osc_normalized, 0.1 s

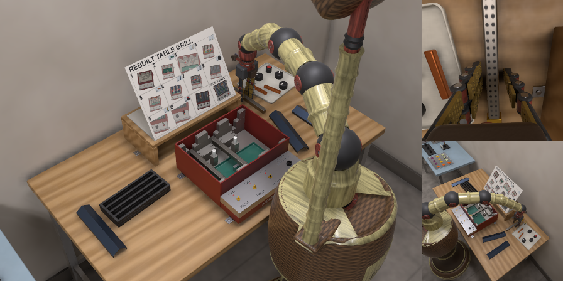R 698 -414 23, 0 0 -100, 12 99 0, 35. Base. Camera -389 1013 1503, 48 -53 -70, -74 -67 0

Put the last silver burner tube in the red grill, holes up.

[0.000, 0.000, 0.000, 0.000, 0.000, 0.000, 0.86, 0.000, 0.000, 0.000]
